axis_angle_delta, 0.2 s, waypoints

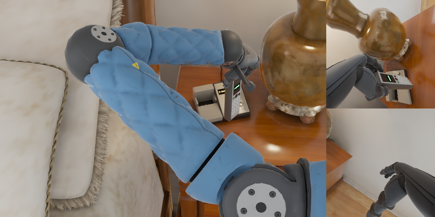R 562 -401 291, 0 0 -100, 100 0 0, 96, tips 17 -13 122, 29 106 124, 6 107 125, -18 107 121. L 575 281 206, 22 27 -94, -78 63 0, 41, tips 17 -20 123, 26 -78 124, 6 -78 124, -15 -72 121. Camera -179 304 906, 66 15 -73, 14 -99 -7

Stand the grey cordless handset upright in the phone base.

right position: 0.0 0.0 0.0; rotation: -0.45 -0.89 -0.01 0.1
left position: 1.5 1.7 0.4; rotation: 0.00 0.00 -1.00 8.7; gripper: 2.7; thumb: 0.3 -2.4 -0.6; index: -0.1 1.6 -0.3; middle: 0.0 0.9 -0.2; ring: 0.0 0.0 0.0
